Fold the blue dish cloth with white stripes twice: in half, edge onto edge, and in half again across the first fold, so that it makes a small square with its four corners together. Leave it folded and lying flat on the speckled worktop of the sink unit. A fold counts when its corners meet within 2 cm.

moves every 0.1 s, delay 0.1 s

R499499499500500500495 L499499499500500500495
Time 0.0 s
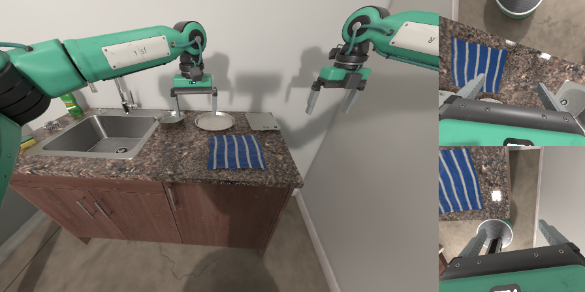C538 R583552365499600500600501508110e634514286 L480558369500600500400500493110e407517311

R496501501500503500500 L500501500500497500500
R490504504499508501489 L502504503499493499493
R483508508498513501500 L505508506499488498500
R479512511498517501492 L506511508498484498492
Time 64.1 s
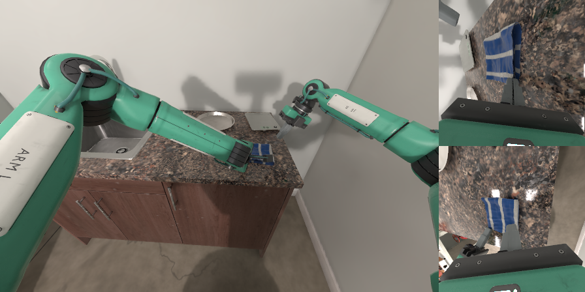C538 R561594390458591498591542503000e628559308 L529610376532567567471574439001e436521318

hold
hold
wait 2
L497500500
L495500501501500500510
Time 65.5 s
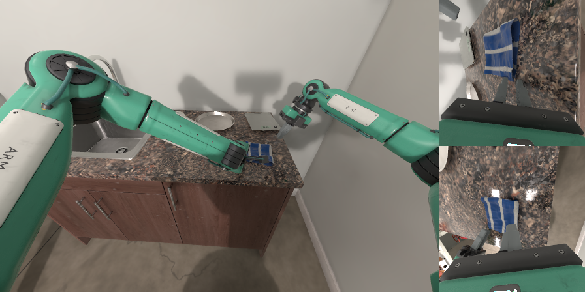C538 R561594390458591498591542503000e628559308 L525609372532568566475574437018e432519317

L496496495488489490500
L495496496488489489505
L495495496489489489500
L494495495489488489500
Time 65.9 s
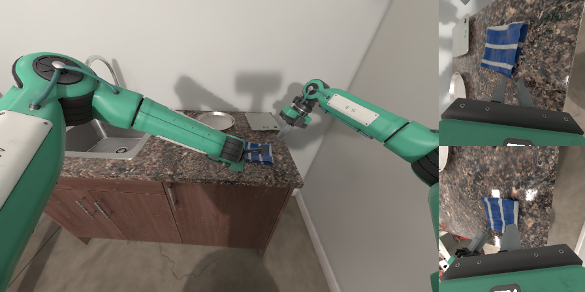C538 R561594390458591498591542503000e628559308 L523608370533573560496564423023e427521317

L494495495488488489500
L493495495488488489504e486505500
L493494496489489489500e486504499
L492494496489489489500
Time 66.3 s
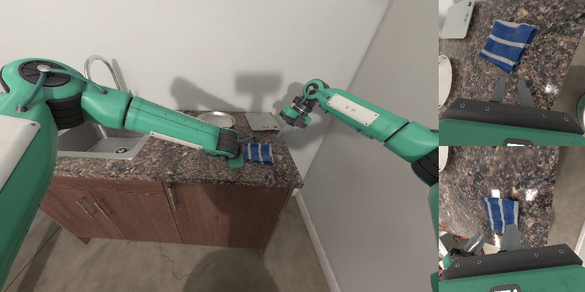C538 R562594390458591498591542503000e628559308 L521605369535577553520549415027e421522317

L491494496489489489500
L490493496488488489500
L490494495488488489500
L490493496489489490500
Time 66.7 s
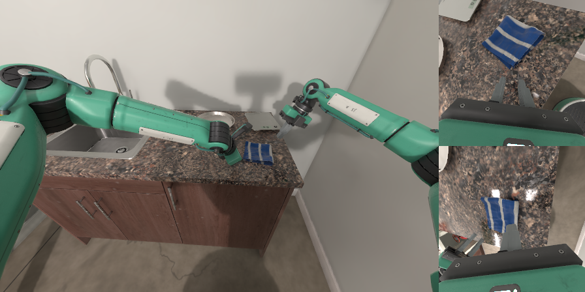C538 R562594390458591498591542503000e628558308 L518603368540580546541529413027e413525316

L491494496490490491500
L492494496492492492500
L495496497495495495500
hold
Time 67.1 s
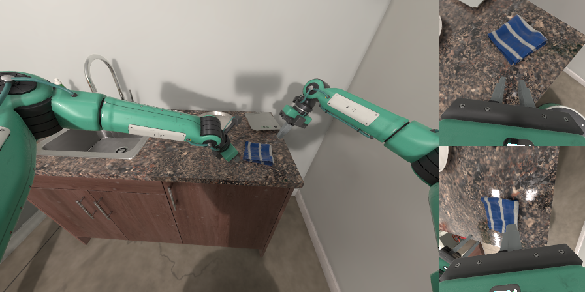C538 R562594390458591498591542503000e628559308 L515601367543580541553514416027e407527315

hold
hold
R492499502500501498500
R483500507500502495510
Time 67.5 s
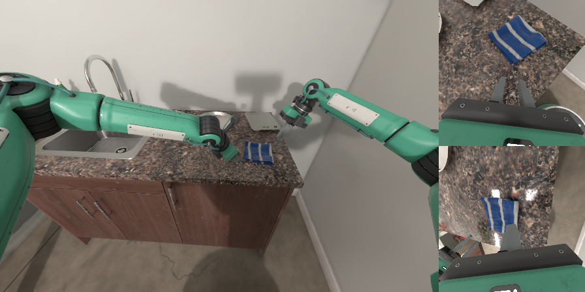C538 R561594390458591498591542502000e627558309 L515601367543580541553514416027e407527315

R471502511500502492508
R465505514500503490500
R462508514500504490500
R463512513500504489507 L499499499
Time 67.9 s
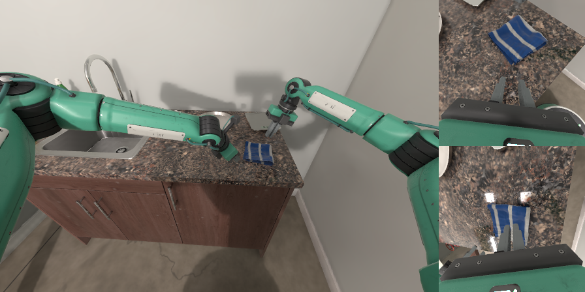C538 R548596396470595499595530498006e616556318 L515601367543580541553514416027e407527315

R466518512500505488500
R471522511500505487500
R480523508500504488500
R489522505501503490500
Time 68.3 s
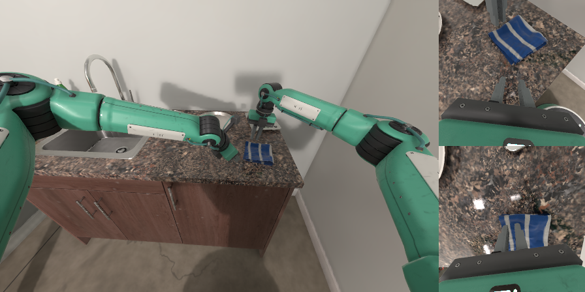C538 R536605400488599500599512492013e601556326 L515601367543580541553514416027e407527315

R496519505501502494500e482501508
R499515505e488503505 Le502500501
R500511504
R500510502500500500500 L500499499
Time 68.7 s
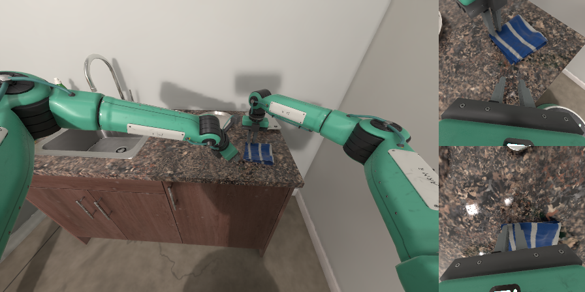C538 R535613403493600501599507490013e596557328 L515601367543580541553514416027e407527315

R500507501
R500503501
hold
R500499499
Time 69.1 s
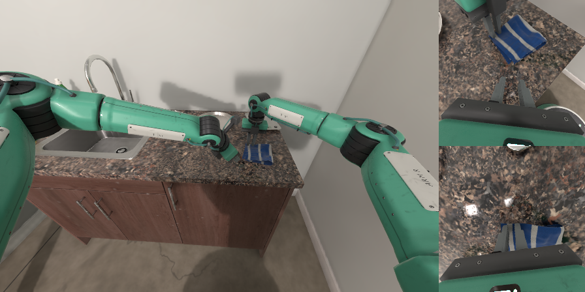C538 R535615404493600501599507490013e596558328 L515601367543580541553514416027e408527315

R500495499
R500489498
R501481497500498504500
R504476495500497507500
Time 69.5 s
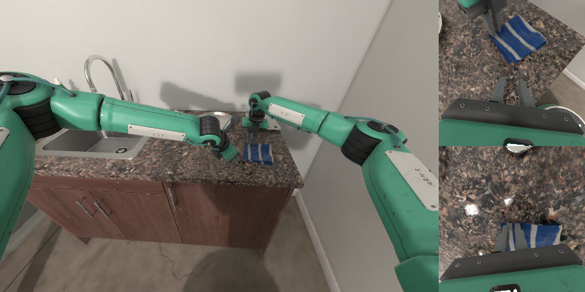C538 R535611403491600500599509491013e597557328 L515601367543580541553514416027e408527315

R512474492501496509500
R518475489501495510500
R523478487500495510500
R525481485500496509500
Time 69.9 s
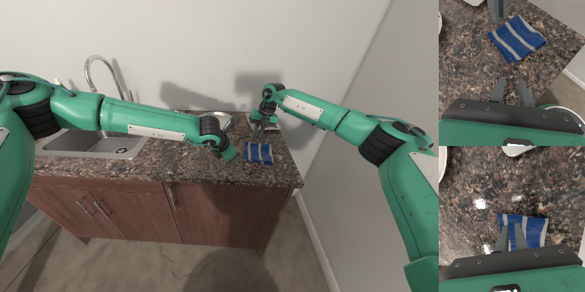C538 R542601400478597500597522498013e608555323 L515601367543580541553514416027e407527315

R526483484500496508500
R526486484500496507500
R522489486500497506500
R516493490
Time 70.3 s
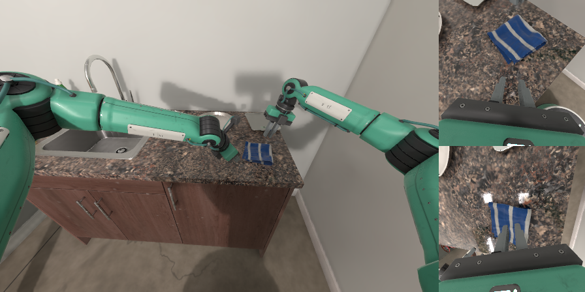C538 R553595394467595499594533503013e620556315 L515601367543580541553514416027e407527315

R507495494500499502500
hold
R499499499
hold
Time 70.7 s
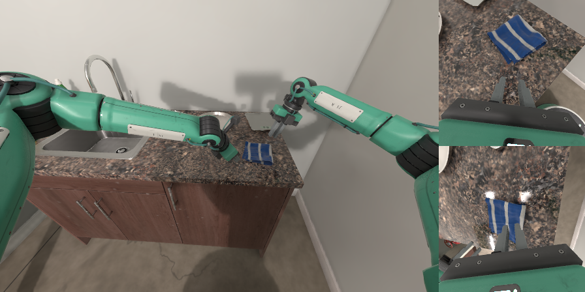C538 R555595393466594499594534503013e622557313 L515601367543580541553514416027e407527315

R498499499500501500503 L500499499500500500493
R490501498500502501500 L504500503
R481504497500503504493 L509501508499501499500
R472508497501505506500 L515502512497501498500
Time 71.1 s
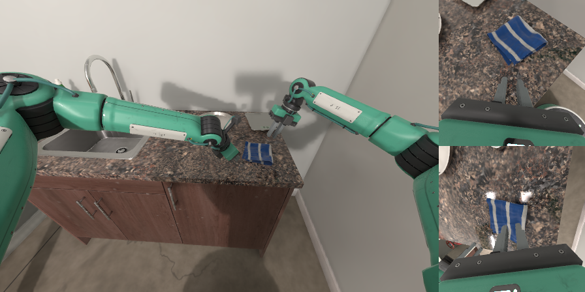C538 R552595393463593500593537501008e622558314 L517602369544580540553513416020e409528316

R467511496501507508500 L518502515496501497500
R466513496501508510500 L520504517495501497500
R467515496501509511492 L519506516495501496500
R469518496501509511500e500517499 L516511513495501497500
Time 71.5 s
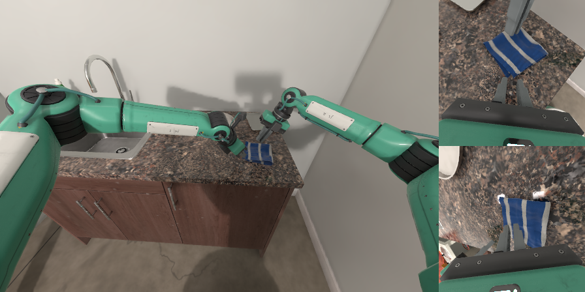C538 R538601391452587506587549491000e621564314 L525604376548581534552505415020e416535320

R472521496501509510500e501515498 L512515511496501497500
R479521497501506507500 L507517507
R485518498 L503516502
R490513498 L500512499
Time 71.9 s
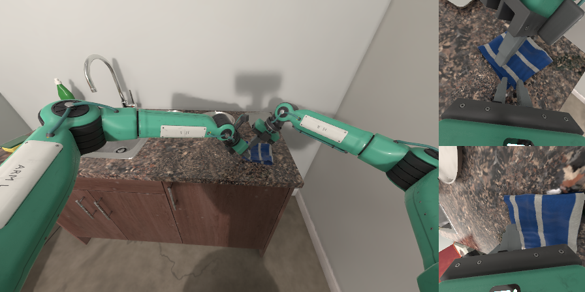C538 R529610390444582511580557484000e621568313 L529610379550581530551500414020e420543322

R495509498 L499508499
R498505499 L499504499
hold
hold
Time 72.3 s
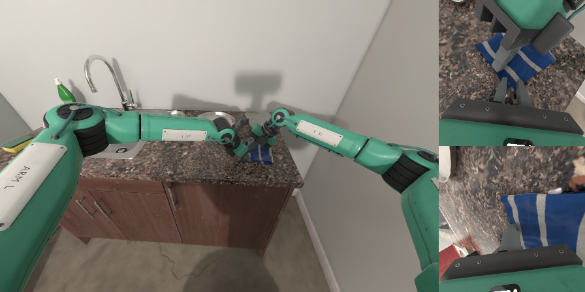C538 R528613391444582511580557484000e621570314 L529612379550581530551500414020e420544323

hold
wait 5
R499499500 L499502498500500500494
L499502497500500500490
R500499500 L499502496
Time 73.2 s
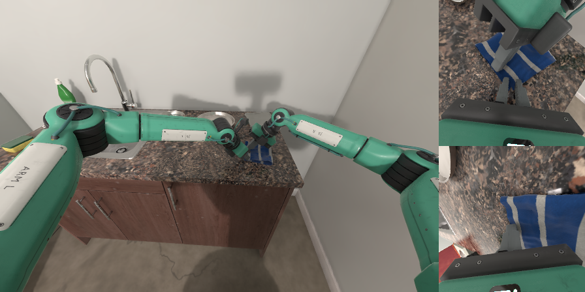C538 R528613391444582511581557484000e621570314 L529612379551581530551500414010e420544323

R500499501 L498503496500500501497
R500499503 L498503495
R500499505 L498503496499501501504
R500499507
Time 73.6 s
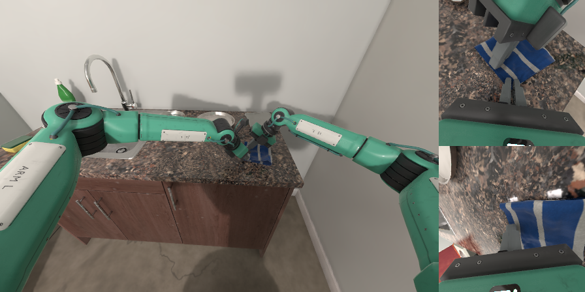C538 R528613392444582511581557485000e620570315 L529612378551581530551501414008e419543323

R500499508
R501499509
R501499507
R500499504
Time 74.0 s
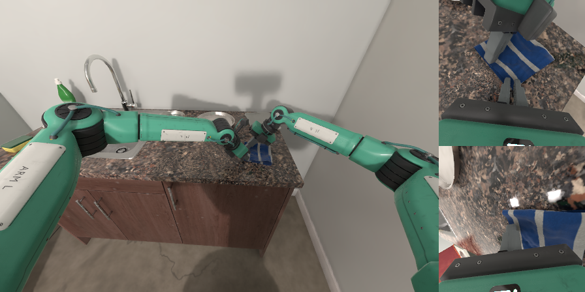C538 R529613396444582511580557485000e618570316 L529612378551581530550500414008e419544323

L499502498500500500500
hold
L499503498500500500497
hold
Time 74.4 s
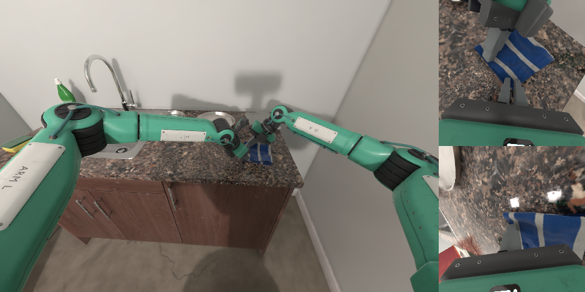C538 R529613396444582511581557485000e618570316 L529612378551580530550500414002e419543322

L498502498499500501507
hold
hold
L499502498500500500497
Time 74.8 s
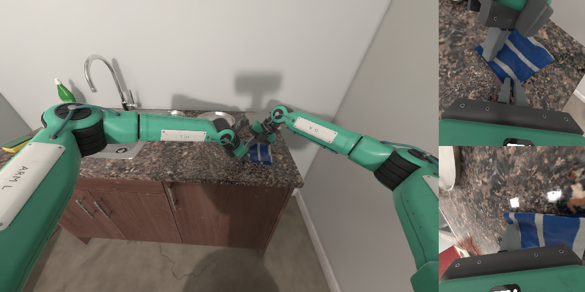C538 R529613396444582511581557485000e618570316 L529612378551581530550500414009e419543322

R499496498
R499492497
R498489493 L499503499500500501507
R497487487 Le504501501
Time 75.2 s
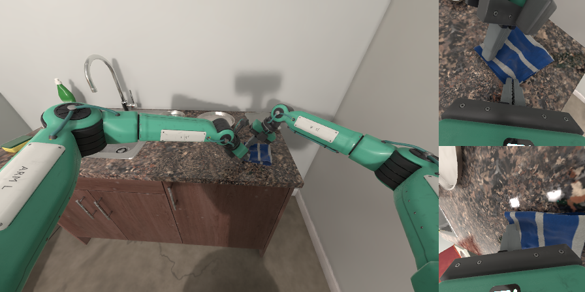C538 R529610395444582511581557485000e618569316 L529612378551581530550500414002e419543322

R497490483
R496495481 L499502498499500500497
R496503483
R498508489
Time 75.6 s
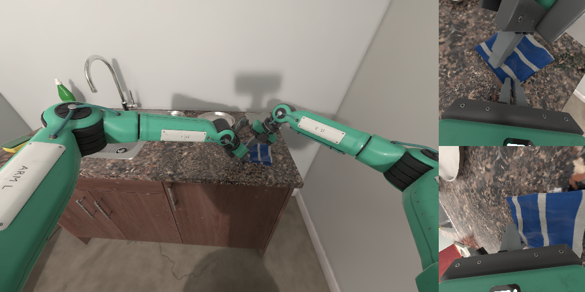C538 R528609388444582511581557485000e622569313 L529612378551581530550500414002e419543323

R499511495 L499503499500500500507
R499510499
R499507503
R500503507
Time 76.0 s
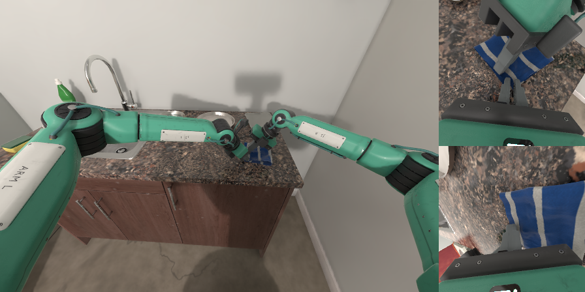C538 R528613388444582511581557484000e622571313 L529612378551580530550500414008e419543323

R501500511
R502499513
R502499514
R501499512
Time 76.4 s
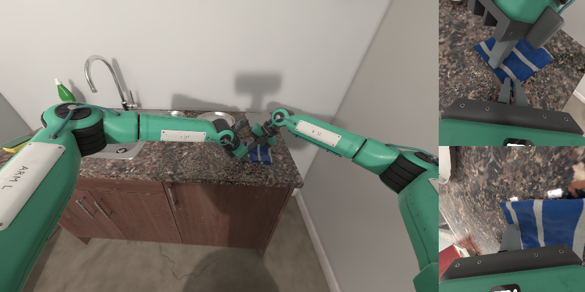C538 R529613393444582511580557484000e619571315 L529612378551580530550500414008e419543323

R501499508
hold
hold
hold
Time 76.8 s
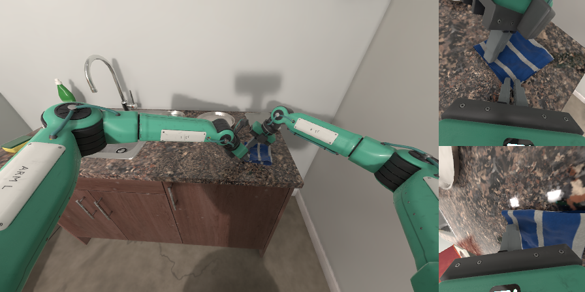C538 R529613395444582511581557485000e618571316 L529612378551580530550500414008e419543323

R499496499 L499499499
R499492499500500499510 L499494499500500501505
R501487499500499497509 L497490498500502501500
R504483497499498494514 L495486496500504500510
R511478495499497490500 L489483494500505500500
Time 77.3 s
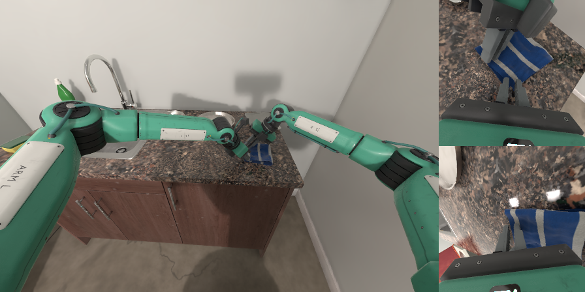C538 R529610395446584510582555485008e617568316 L528610377551581529549500413022e418542322

R519475493498496488521 L485481491500506500507
R526477492498497489500 L481482489500507500500
R530479491498497490500e506481497 L479486487500506500500
R532482490499497491500e509483493 L478488487500505500500
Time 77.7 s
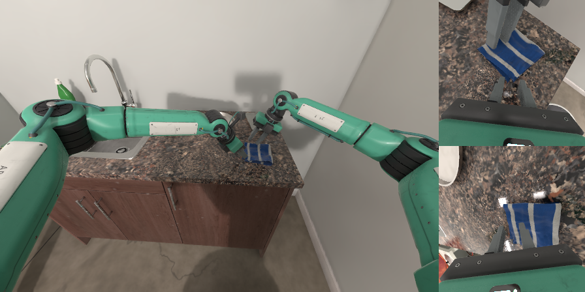C538 R539601393459591506590541488030e619559316 L522603374553581524541500409030e409541319

R531484490499498492500 L478490487500505500500
R526489492499499494500 L480493489500504500500
R519492494499499496500 L486495492
R509496496 L493497495500501500500
